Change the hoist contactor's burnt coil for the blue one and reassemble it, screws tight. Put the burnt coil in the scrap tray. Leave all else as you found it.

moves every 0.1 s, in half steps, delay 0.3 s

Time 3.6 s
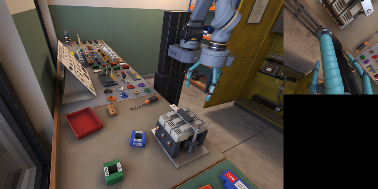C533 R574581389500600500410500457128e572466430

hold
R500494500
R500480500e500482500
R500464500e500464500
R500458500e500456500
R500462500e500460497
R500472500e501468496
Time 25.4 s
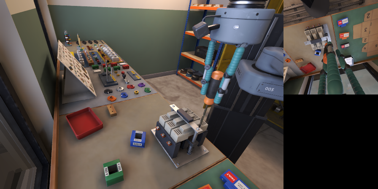C533 R552548331503600499582497442038e604450338

hold
hold
R500508500500508500500
R498506502500514500500
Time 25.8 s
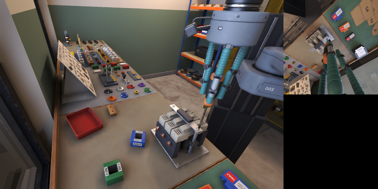C533 R551549331502600498550497413038e602450338

R500496500500510500500
R498486502500504500500
R486478519502508500500
R475480536500516500500
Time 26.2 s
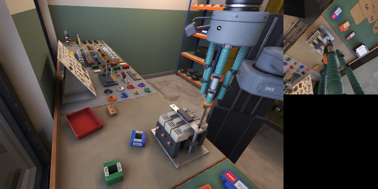C533 R551549331502600498545497411038e602450338

R479488530500514500500
R489496513
hold
hold
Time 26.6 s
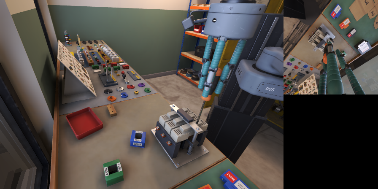C533 R548546335501600498538498408038e602450339

hold
hold
hold
R500500502
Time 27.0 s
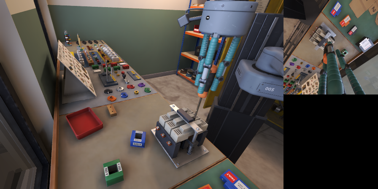C533 R547545336501600498536498407038e601450339

hold
hold
hold
R512508481500498500500
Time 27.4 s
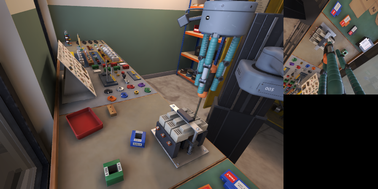C533 R547545337501600498536498407038e601450339

R525514464
R521510470502498502500
hold
R500500500
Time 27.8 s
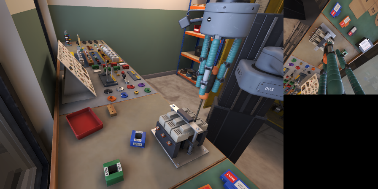C533 R548547334502600498537498407038e601450339

hold
hold
R500504500498500500500
R500508500
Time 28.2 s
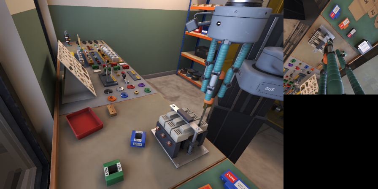C533 R550547332501600499537499407038e604450337

R500512502
R500512500
R500510500
R498508500
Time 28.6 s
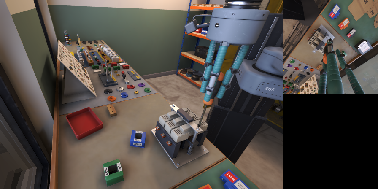C533 R550549332501600498537498407038e603450338

hold
hold
R504506498500450500500
R509506493500400500500
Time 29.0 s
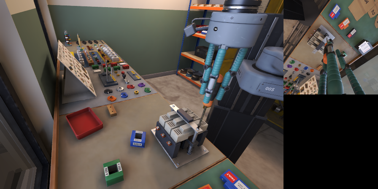C533 R550550332501600498537498407038e602450338

R514506495500380502500
R514506497500380500500
R512506501500378500500
R512506503500378498500
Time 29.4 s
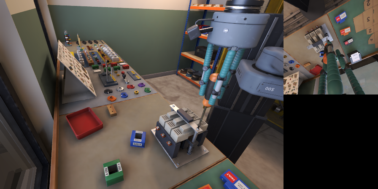C533 R552550331502600499574498433038e602450338

R511506505500380498500
R511506507500378500500
R509506509500378498500
R505506512500378498500
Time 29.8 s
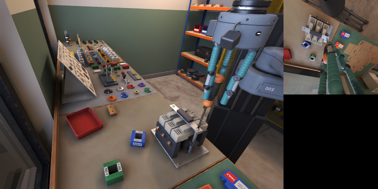C533 R555550332502600501599498515038e605449339

R503506512500378498500
R499506512500378498500
R497506512500378498500
R495506511502378498500
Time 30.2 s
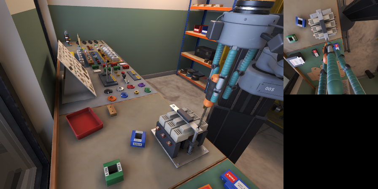C533 R556550334500600502550498586038e607449341

R493506509502378498500
R491506507502378498500
R488506505502380498500
R488506503502380498500
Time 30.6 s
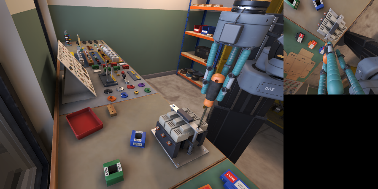C533 R555550337498600502465498593038e607448344

R488506501502378498500
R488506497502378498500e481500516
R489506495502378500500e481500514
R491506493502388500500e481500516
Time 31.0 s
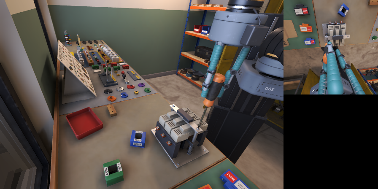C533 R552550338498600500405498532038e605448349

R496504496500436500500e489500509
R500500502500490500500
R502494504500524500500
R504488504502542500500
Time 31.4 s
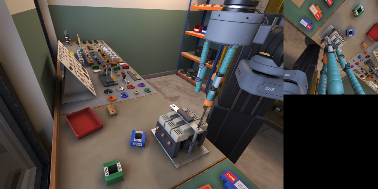C533 R550550336498600499412498452038e601448353

R508490503502574500500
R512496505500604500500
R512498503500618500500
R514500501500620500500
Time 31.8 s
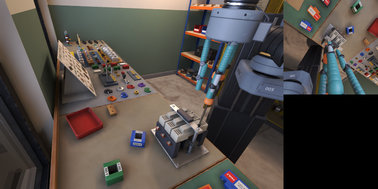C533 R551548337498600499404498473038e603448352

R514500499500620500500
R514500497500620500500
R511500493500620500500
R509500489500620500500
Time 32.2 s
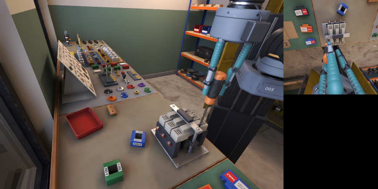C533 R554548338498600501417498555038e606448348

R507500487500622500500
R503500486500620502500
R501500486500622502500
R499498486498622502500
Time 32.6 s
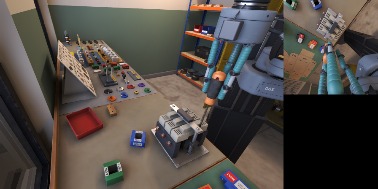C533 R556548336500600502491498600038e608448344

R495498486498620502500
R493500489498620500500
R489500491500620500500
R487500493500622502500
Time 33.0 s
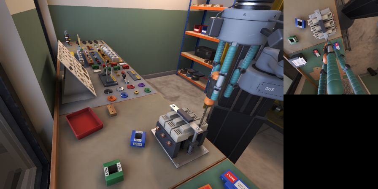C533 R556548333502600501572498569038e607449340

R488500495500622502500
R486500499500620502500
R486500503500622500500
R488500505500612500500
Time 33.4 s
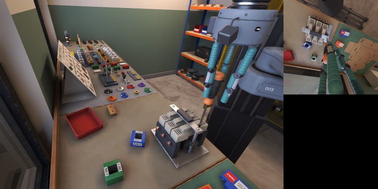C533 R554548331502600500599498487038e605449338

R492508503500572500500
R498516500
R500514500500504502500
hold
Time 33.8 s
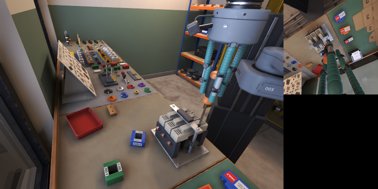C533 R551548332501600498558498418038e603450338

R500506500500500500500
hold
hold
R504504498500452500500
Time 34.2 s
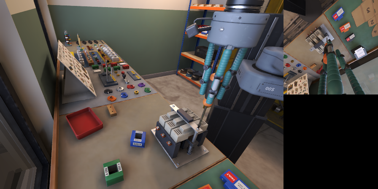C533 R551550332501600498553498415038e603450337

R510504497500404500500
R512504497500382500500
R512504499500382500500
R512504503500382500500
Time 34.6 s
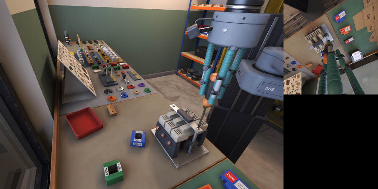C533 R552550331501600499570498429038e603450337

R512504505500382500500
R511502507500382498500
R509502509502380498500
R505502510502382498500
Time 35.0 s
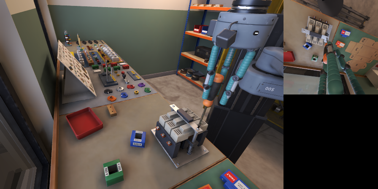C533 R554550332501600500600499506038e605449338

R505502512500384498500
R501502514500382498500
R499502514500382498500
R495502512502382498500
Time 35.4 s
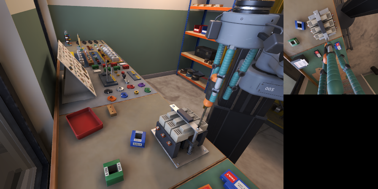C533 R556550334501600502560498580038e607449340

R495502511502382498500
R493504509502382498500
R491504507500384500500
R488504505500384498500
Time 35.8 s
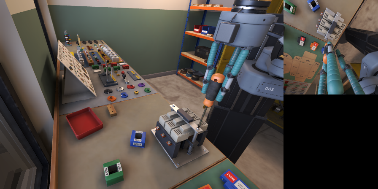C533 R555550336499600502478498598038e607448343

R488504503502384498500
R488504499502384498500
R490504497502382500500
R489504495502382500500
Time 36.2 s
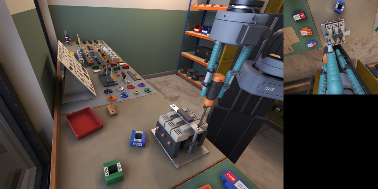C533 R553550338498600501412498548038e606448347

R491504493502392500500
R496502496502438500500
R500498502500490500500
R502492504500522500500
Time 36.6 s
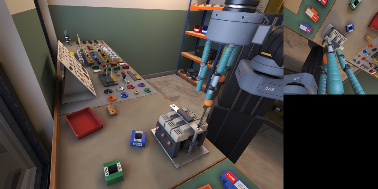C533 R551550337498600499406498466038e603448352

R504486504500542500500e513500487
R507488505500574500500e516500480
R511496505500604500500e518502478
R512500503502618500500
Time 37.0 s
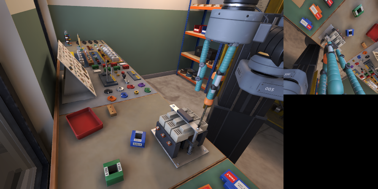C533 R550549337498600499408498461038e602448353

R514500501500620500500
R514498499500620500500
R514500497500620500500
R511500493500622500500
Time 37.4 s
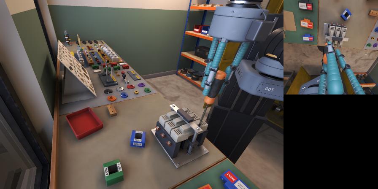C533 R553548338498600501406498535038e606449349

R509500489500622500500
R507500487498622500500
R505500486498622502500
R501498486500620502500
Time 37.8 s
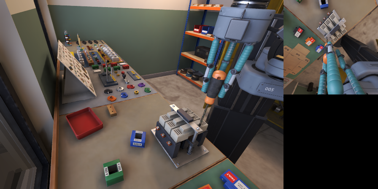C533 R555548337500600502469498595038e608449345

R499500486500620500500
R495500486498622500500
R491500489498622502500
R491500491500620502500
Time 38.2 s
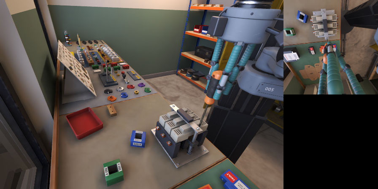C533 R556548334501600502545498589038e608449341

R489498493500620502500
R488500495500622500500
R486500499500620500500
R484500503500620500500
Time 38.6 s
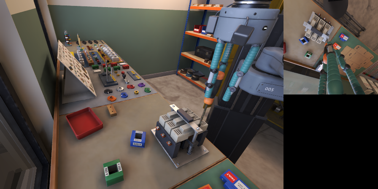C533 R554548331502600500600498510038e606449339

R488500505500612502500
R494508503500572502500
R498516500
R500514500500504500500
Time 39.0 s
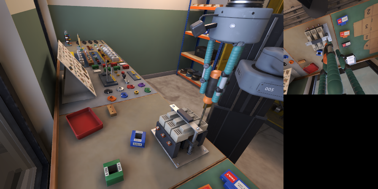C533 R551548332502600498570498429038e604450338

hold
hold
R504504498500452500500
R510504495502406500500
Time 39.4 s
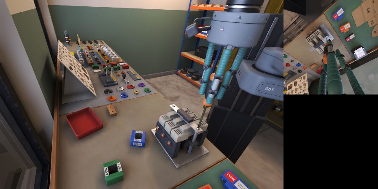C533 R551550332501600498553498415038e603450337

R512504497502384500500
R512504501500382498500
R512504503500382498500
R512504505500382498500
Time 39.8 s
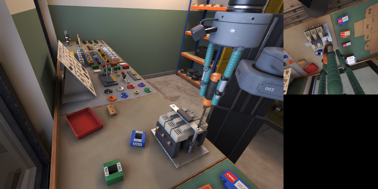C533 R552550331501600499584499445038e604450337

R511504507502380500500
R509504509502382500500
R505504512500382498500
R503504514500382498500
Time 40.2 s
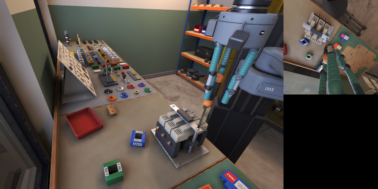C533 R555550332502600500596498528038e605449338

R501504514500382498500
R499504512502382500500
R497504512502382500500
R493504511502382498500
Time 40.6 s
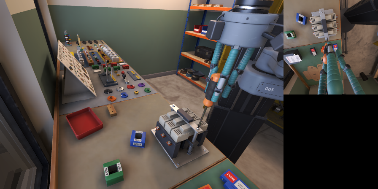C533 R556550334500600501542499591038e607449341

R491504511502382498500
R489504509502382498500
R488504505502382500500
R488504503502382500500
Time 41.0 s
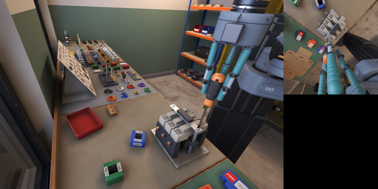C533 R555550337499600501459498591038e607449344

R488504499502382500500
R488504497502382500500
R488504495502382500500
R489504495500390500500e485500511
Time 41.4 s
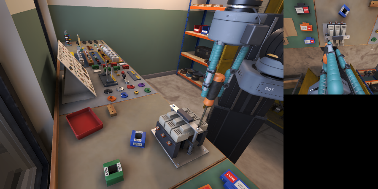C533 R552550338498600500404498529038e605449348

R496502496500436502500e494500505
R500498500502488502500
R502492502502522502500
R504486504500542500500
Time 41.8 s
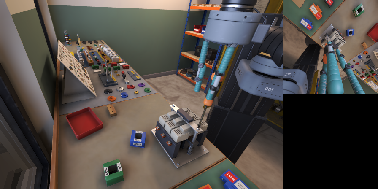C533 R550550337499600498412498452038e601449352

R509488505500574500500
R511496507500604500500
R512500503500618500500
R514500501500620500500
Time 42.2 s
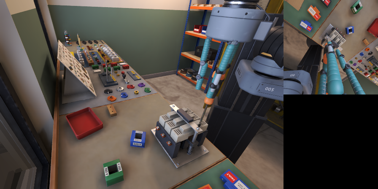C533 R551548337498600499404498472038e603449352

R514500499500620500500
R514500497500622500500
R511500493500622500500
R509498489500620502500
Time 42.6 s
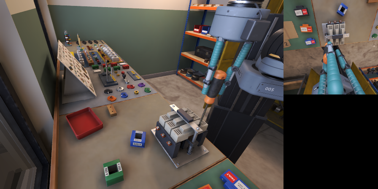C533 R553548338498600501416498555038e606448348

R507500485500620502500
R505500486498622500500
R501500486498620500500
R497500486498622502500
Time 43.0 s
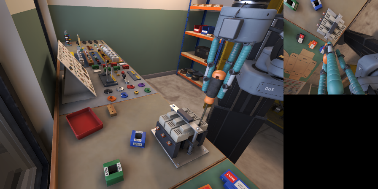C533 R555548336500600502479498598038e608448343

R495500486500622502500
R493498489500620502500
R491498491500620500500
R487500493498620500500
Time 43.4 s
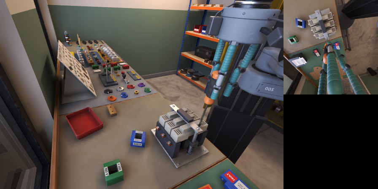C533 R556548333502600501572498569038e607449340

R486500497498622502500
R486500499500622502500
R488500501500620500500
R488502503500612500500
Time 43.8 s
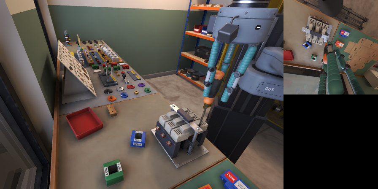C533 R553548331502600499599498487038e605449338

R492508505500572500500
R496516502
R500512500500504500500
hold
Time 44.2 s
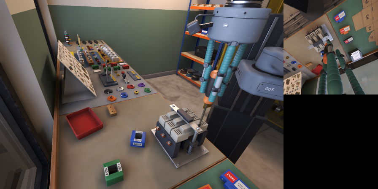C533 R551548332501600498557498418038e604450338

hold
R506504497500452500500
R510504495500404500500
R512504497502384500500
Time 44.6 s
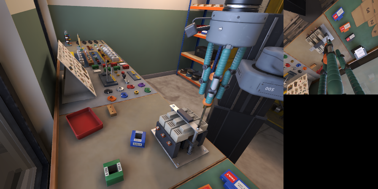C533 R551550332501600498553498415038e603450337

R512504499502382500500
R512504503500382500500
R513504507500382500500
R511504509500382500500
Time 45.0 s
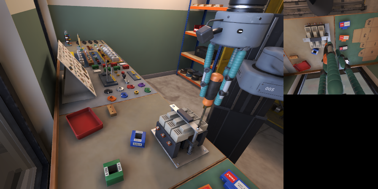C533 R553550331502600500594498465038e603450338

R509504509502382498500
R505504510502382498500
R503504512502382498500
R501504514500382498500
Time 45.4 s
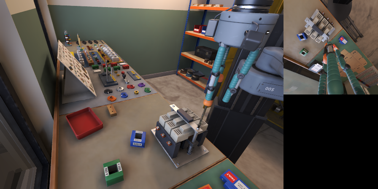C533 R555550332501600501588499547038e606449339

R499504514500380498500
R497504514502382500500
R495504512502382500500
R491504511502382500500
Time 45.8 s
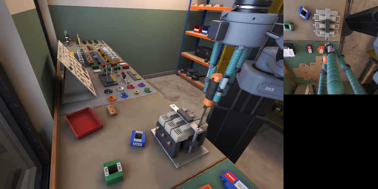C533 R556549335500600501522499598038e607449341

R489504509504382500500
R486504505504382500500
R486504503502382500500
R486504501502382500500e485500511
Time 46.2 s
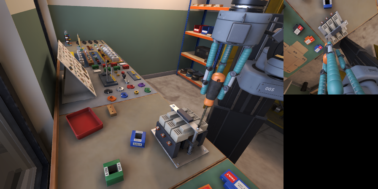C533 R554549337498600501440499580038e607448345

R486504499502382500500
R488504495502382502500
R489504493502390502500
R494502497500438502500
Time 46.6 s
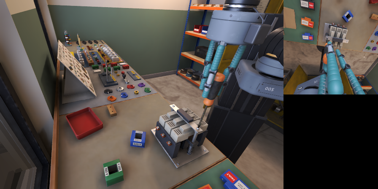C533 R552549338499600499400499508038e604448349

R498498500500490502500
R502492502500522502500
R504486504500540500500
R509488505500574500500
